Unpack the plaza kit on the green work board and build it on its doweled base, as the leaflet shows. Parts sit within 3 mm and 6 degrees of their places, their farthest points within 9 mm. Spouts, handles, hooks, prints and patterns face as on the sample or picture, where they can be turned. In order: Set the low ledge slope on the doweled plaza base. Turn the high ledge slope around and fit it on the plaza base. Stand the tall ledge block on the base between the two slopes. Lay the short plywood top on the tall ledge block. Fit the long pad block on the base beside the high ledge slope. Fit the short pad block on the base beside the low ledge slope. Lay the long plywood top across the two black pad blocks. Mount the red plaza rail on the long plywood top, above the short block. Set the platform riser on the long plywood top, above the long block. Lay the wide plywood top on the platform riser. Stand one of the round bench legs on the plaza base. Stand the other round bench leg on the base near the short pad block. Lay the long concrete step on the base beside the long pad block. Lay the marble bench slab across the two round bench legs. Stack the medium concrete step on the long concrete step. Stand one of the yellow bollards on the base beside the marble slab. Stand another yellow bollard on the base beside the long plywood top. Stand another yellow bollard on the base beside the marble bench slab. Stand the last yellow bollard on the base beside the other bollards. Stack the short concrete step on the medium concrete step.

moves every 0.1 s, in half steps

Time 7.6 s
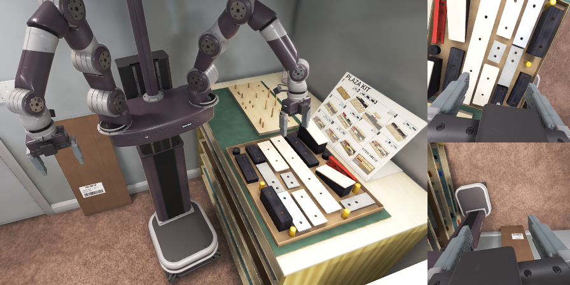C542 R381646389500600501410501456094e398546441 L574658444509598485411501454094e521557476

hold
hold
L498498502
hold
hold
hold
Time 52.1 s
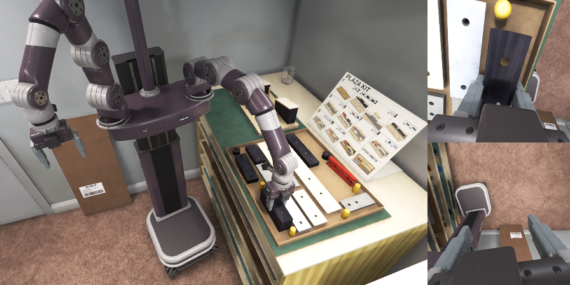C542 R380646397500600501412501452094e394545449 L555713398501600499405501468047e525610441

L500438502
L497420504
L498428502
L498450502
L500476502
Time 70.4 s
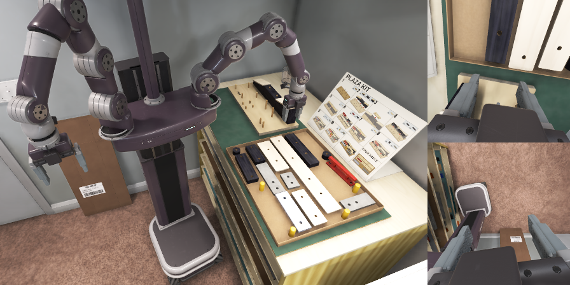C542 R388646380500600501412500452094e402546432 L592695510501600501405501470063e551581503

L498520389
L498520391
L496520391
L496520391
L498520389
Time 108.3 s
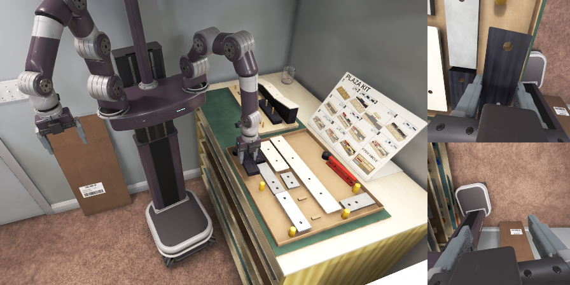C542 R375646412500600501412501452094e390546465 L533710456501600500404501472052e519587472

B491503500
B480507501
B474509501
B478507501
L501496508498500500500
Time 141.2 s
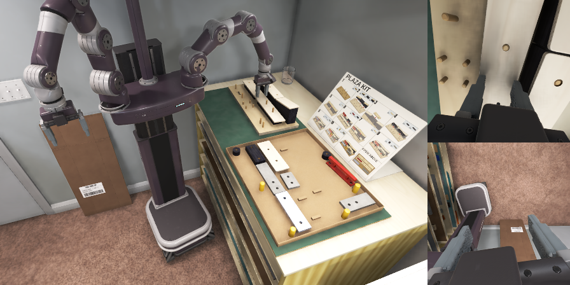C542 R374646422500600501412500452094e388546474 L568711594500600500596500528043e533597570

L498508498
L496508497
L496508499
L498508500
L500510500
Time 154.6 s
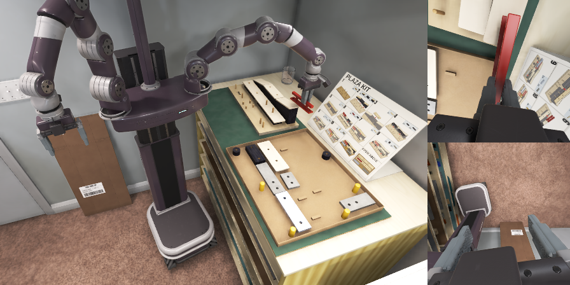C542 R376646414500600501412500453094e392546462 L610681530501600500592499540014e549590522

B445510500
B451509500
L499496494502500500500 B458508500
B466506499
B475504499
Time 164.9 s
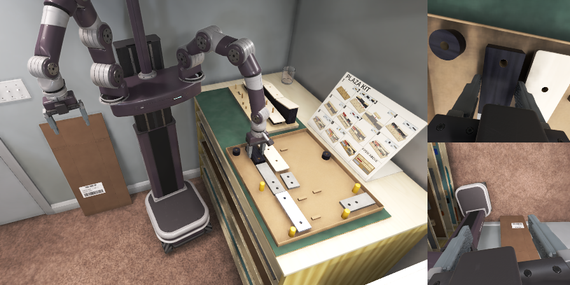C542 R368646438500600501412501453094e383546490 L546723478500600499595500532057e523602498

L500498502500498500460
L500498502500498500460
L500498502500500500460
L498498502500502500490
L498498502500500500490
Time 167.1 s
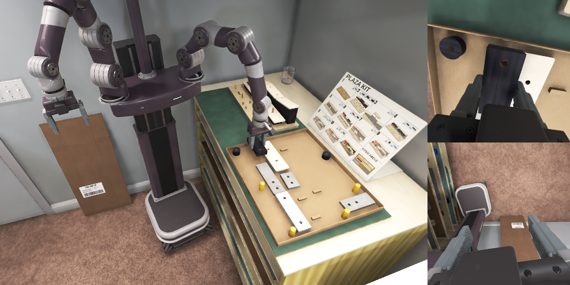C542 R368646438500600501412501453094e383546490 L548711484501600499595500532051e523592505

L532468597502502500500
L535474601
L535476603
L533478603
L533478603
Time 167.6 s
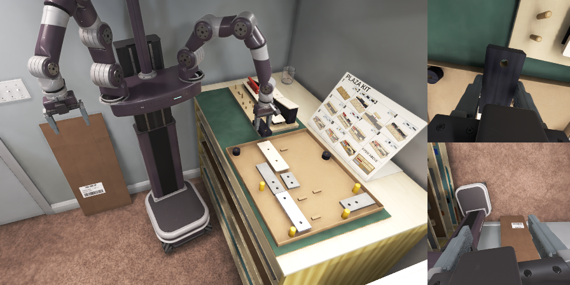C542 R368646438500600501412501453094e383546490 L558704510500600499595500531051e528585523

L535478605502502498500
L535478605
L535480605
L535480605502502500500
L535482605
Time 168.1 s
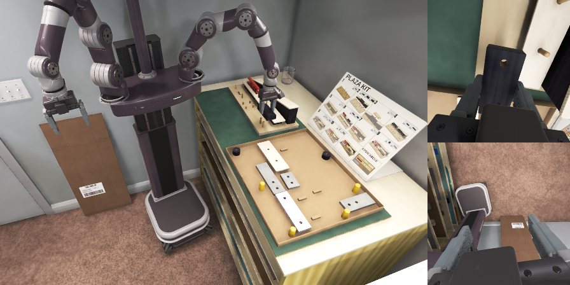C542 R368646438500600501412501453094e383546490 L567699538501600499596499529051e531582541

L535484603
L535486601
L530492591
L525502574500502500500
L514514546
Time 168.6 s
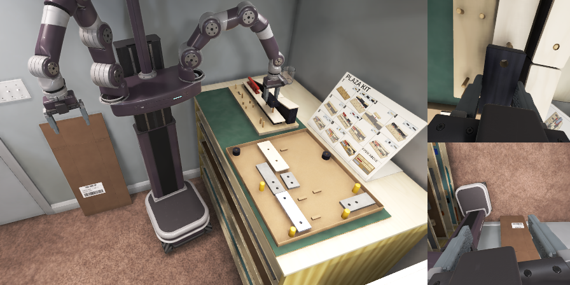C542 R368646438500600501412501453094e383546490 L575696560501600500596500529051e533585555

L507520521
L501514506
hold
hold
hold
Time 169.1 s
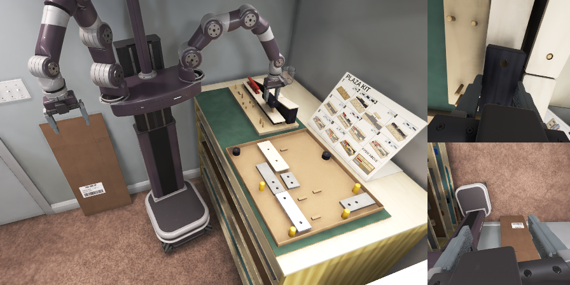C542 R368646438500600501412501453094e383546490 L577700565500600500596500528051e534588557

hold
hold
L498498498
hold
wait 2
L498500500
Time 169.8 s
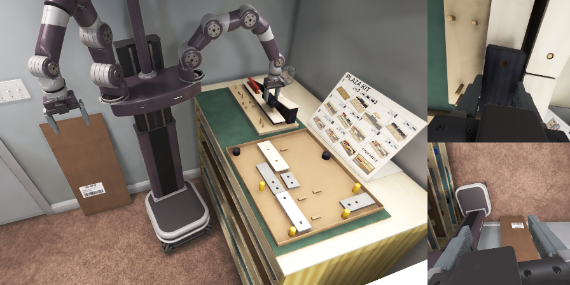C542 R368646438500600501412501453094e383546490 L577700565500600500596500528051e534588557

L498504498
L496506497
L496506497
L498506498
L498508500
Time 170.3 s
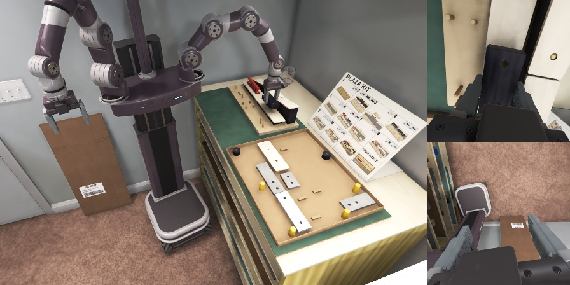C542 R368646438500600501412501453094e383546490 L577702564500600500596500528051e535589557

L498510500
L498510500
L498508500
L498510500
L498514500
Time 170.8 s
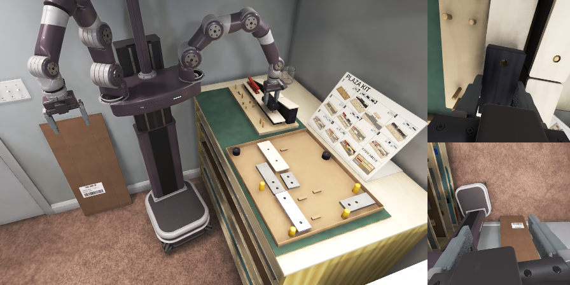C542 R368646438500600501412501453094e383546490 L577704564501600500596500528051e536591557

L498516500
L498516500
L498518500
L498516498
hold
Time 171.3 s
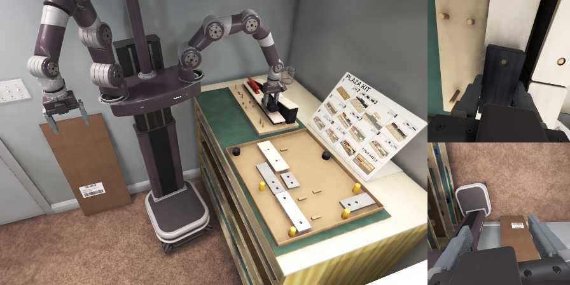C542 R368646438500600501412501453094e383546490 L577707564501600500596499528051e537593557

hold
hold
hold
L498502500500500500510
L498500500500500500506
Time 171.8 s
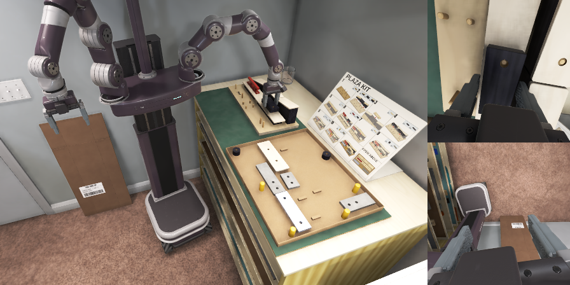C542 R368646438500600501412501453094e383546490 L577708564500600500596500528060e537593557

L498494500
L498488500
L496486499
L496486499
L496486499
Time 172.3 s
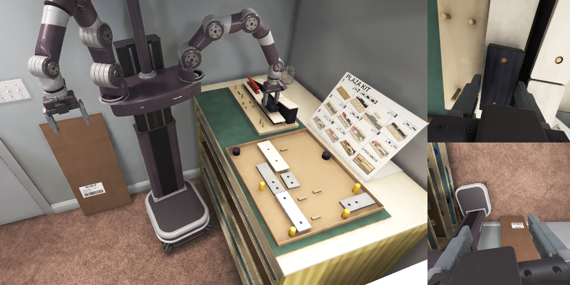C542 R368646438500600501412501453094e383546490 L577705564501600500596499528057e536592557

L498488500
L498490500500500500469
hold
L498498500
L498504500502502500500
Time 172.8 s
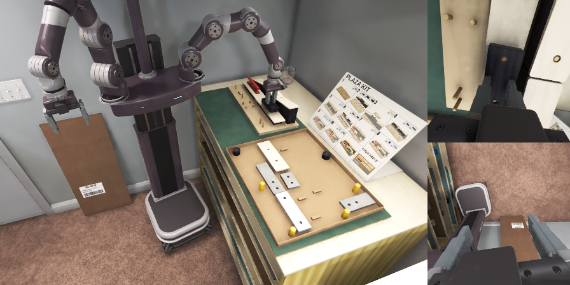C542 R368646438500600501412501453094e383546490 L576704564500600500596500528026e536590557

L498508500
L498510500
L498510500
L498510500
L498510500
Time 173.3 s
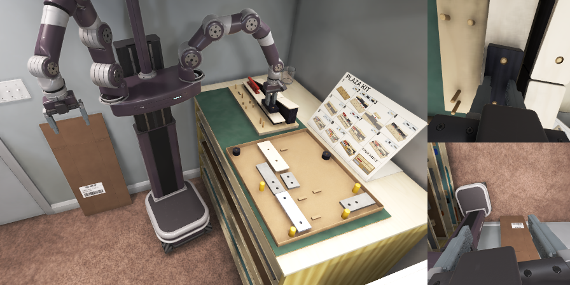C542 R368646438500600501412501453094e383546490 L576706564500600501596499528026e537592557

L498514500
L498516498
L498518498
L498520500500500500500
L498520500
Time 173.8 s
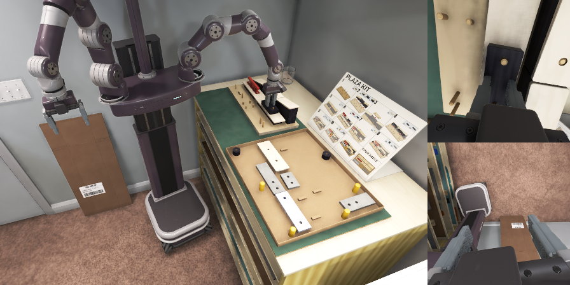C542 R368646438500600501412501453094e383546490 L576708564501600500596499527026e537594557

L498524500
L498528500
hold
L498524500
L498518500
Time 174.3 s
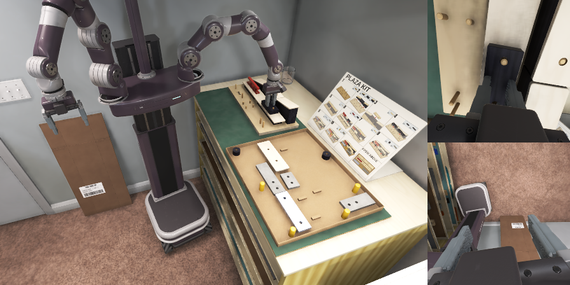C542 R367646438500600501412501453094e383546490 L576708564501600500596499528026e537594557

L498514500
L498510500
L498504500
L498500500
L498496500
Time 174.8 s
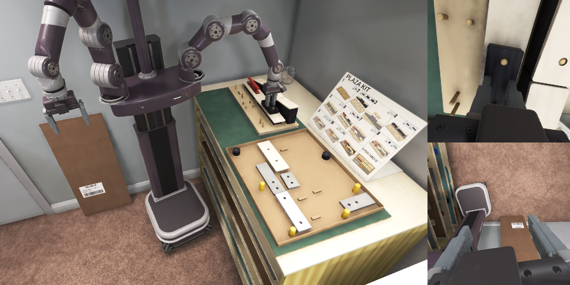C542 R368646438500600501412501453094e383546490 L576708564501600500596499527026e537593557

hold
hold
hold
L498484500
L498468498
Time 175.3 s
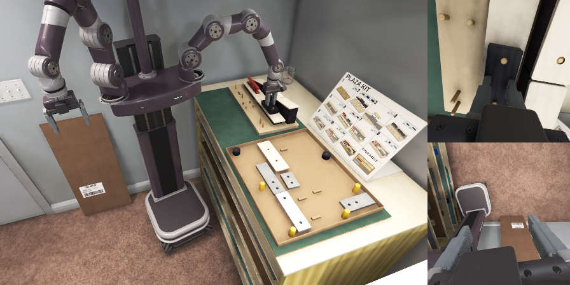C542 R368646438500600501412500453094e383546490 L576707564501600500596499528026e537592557

L497448492
L494438483500498500540
L492452467500498500540
L489478446500500500540
L486506422500500500513
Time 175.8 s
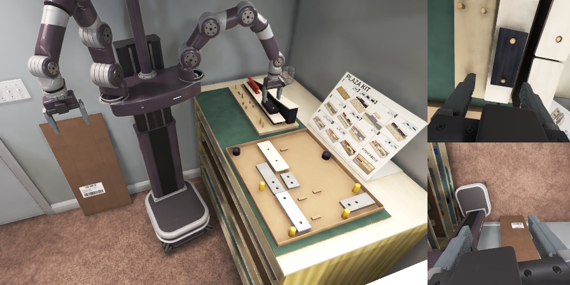C542 R368646438500600501412500453094e383546490 L575696555501600501596498528077e532583552

L482522405
L482528395500498500500
L482532391
L480534390498498500500
L480534390
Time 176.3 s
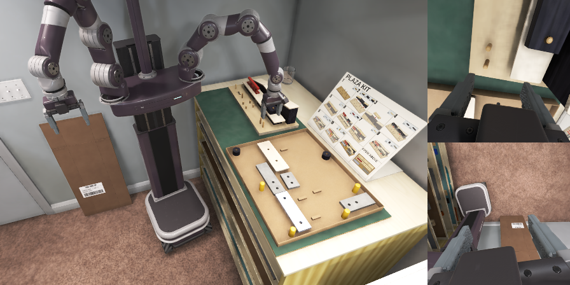C542 R368646438500600501412500453094e383546490 L570704527501600501595499530077e533587535

L480534390498498500500
L480534390
L480534390498498500500
L482534393
L483532399
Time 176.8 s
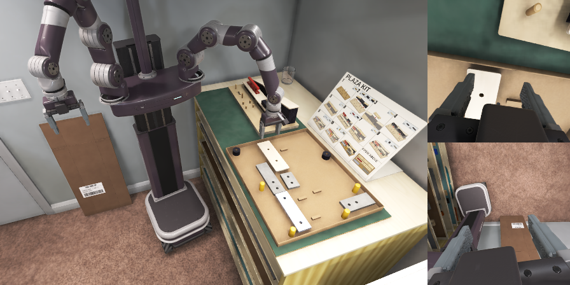C542 R368646438500600501412500453094e383546490 L565713499501600501595499531077e533596516

L484528407498498500500
L489520432
L493512459
L496504481
hold
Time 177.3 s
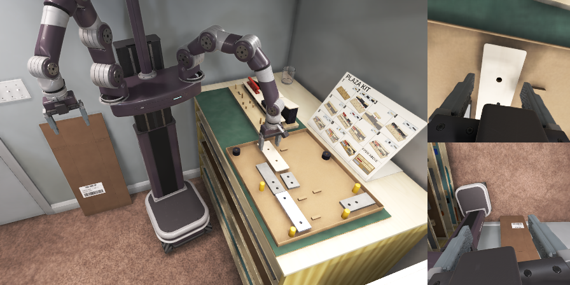C542 R368646438500600501412501453094e383546490 L563717485501600500595499532077e530602506

hold
hold
hold
hold
L500498502
L499498504
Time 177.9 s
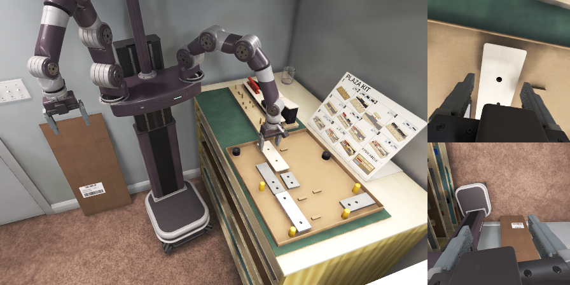C542 R368646438500600501412501453094e383546490 L563717485501600500595499532077e531602506

hold
hold
hold
L498506502
L498514502
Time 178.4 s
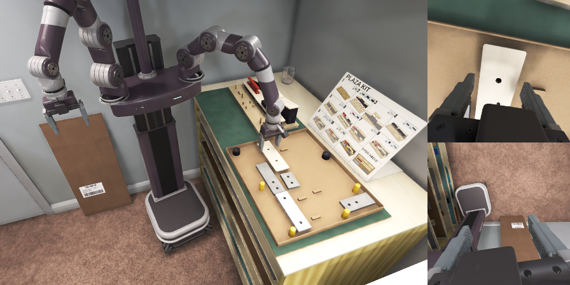C542 R368646438500600501412501453094e383546490 L563719486501600500595499532077e531602506

L498520502498500500500
L498520502
L498514502
L498506502
hold
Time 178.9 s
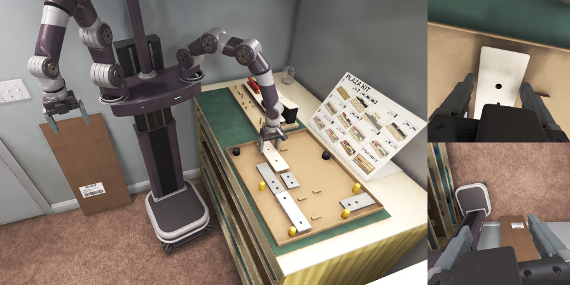C542 R368646438500600501412501453094e383546490 L563723486501600499595500532077e532606506

hold
L500498500500500500460
L500498500500500500460
L498498502500500500460
hold
hold
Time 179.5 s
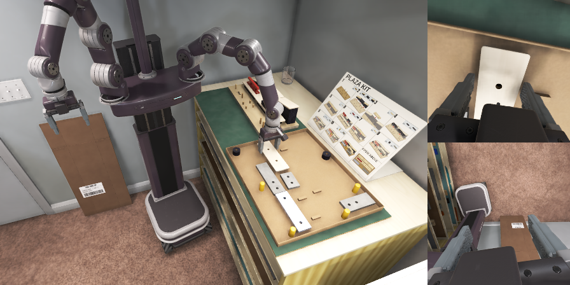C542 R368646438500600501412501453094e383546490 L563723486501600499595500532077e532606506

hold
L500498502500500498490
L500498502500500498490
L498498500500500500490
hold
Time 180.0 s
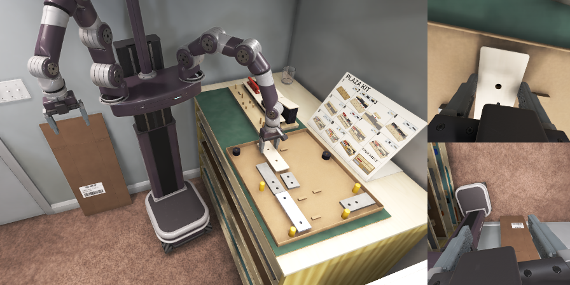C542 R368646438500600501412501453094e383546490 L563723486501600500595499532068e532606506

hold
hold
L499486504
L499474506
L498462512
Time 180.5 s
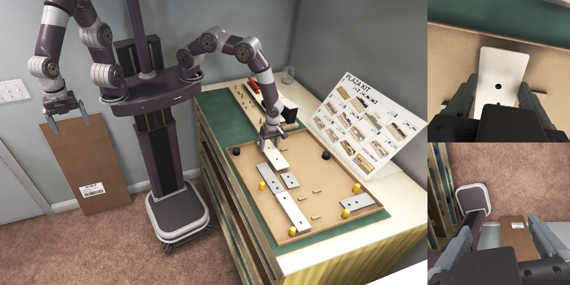C542 R368646438500600501412501453094e383546490 L563719486501600500595499532068e531604507

L499458522
L502458547
L505460571500502500500
L506462590
L509464600
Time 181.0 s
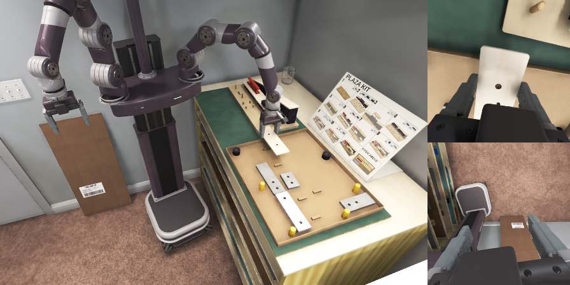C542 R368646438500600501412501453094e383546490 L565709502501600499595499531068e531593516

L508468606502502502500
L508470608
L508470608
L508472608
L508478608502502500500
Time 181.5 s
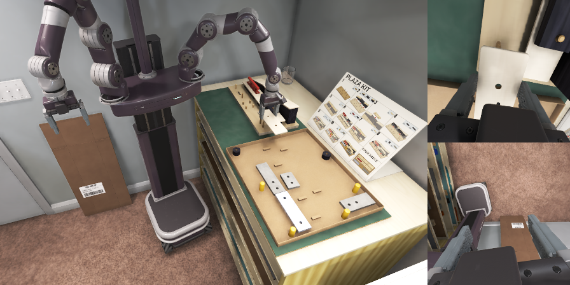C542 R368646438500600501412501453094e383546490 L568702531501600499595500530068e532585534

L508482608
L508484610
L510486610500502498500
L510486610
L508488608502502500500
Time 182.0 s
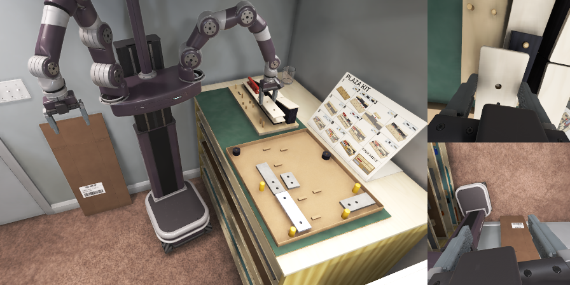C542 R368646438500600501412501453094e383546490 L570698559501600499596499529068e531583553

L508490594
L506494577
L505498553503502496500
L504500531503502492500
L504500515507500481500
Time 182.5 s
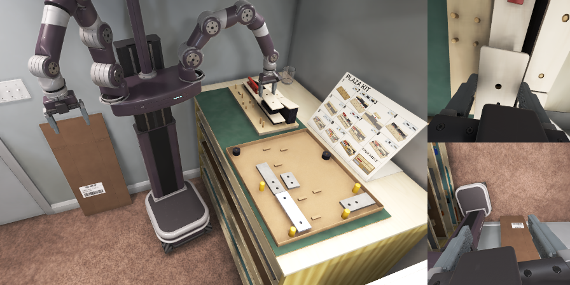C542 R368646438500600501412500453094e383546490 L572698575504600501596495527068e530584563

L505500507508500473500
L504498503507500475500
L502498500506500483500
L500498498503500490500
hold
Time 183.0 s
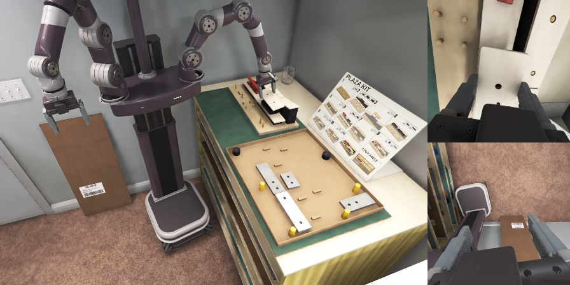C542 R368646438500600501412501453094e383546490 L573698575521598506594478527068e527582562

L498498500
hold
L498498500
L498502498
Re500500502 L498508498e512504504
L498510498
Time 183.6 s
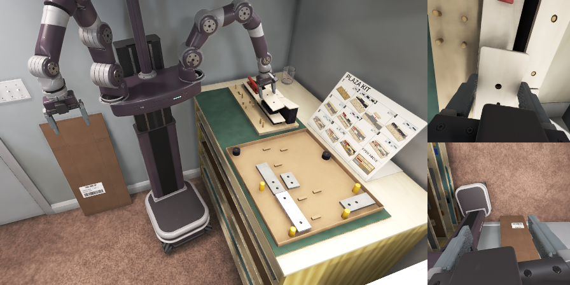C542 R368646438500600501412501453094e383546490 L573699575521598506594478527068e528582562

L498510498
L498510498
L498510500
L498508500
L496508499
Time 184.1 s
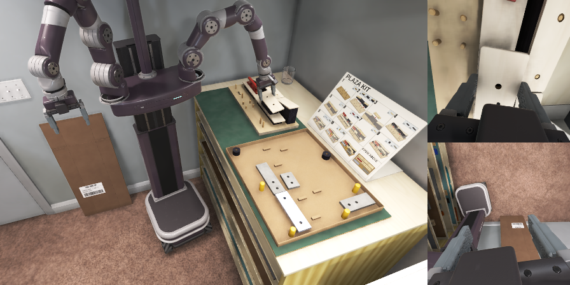C542 R368646438500600501412501453094e383546490 L574702575521598506594478527068e530585563

L498510498
L498510498
L500508500
L498508500
L498504500
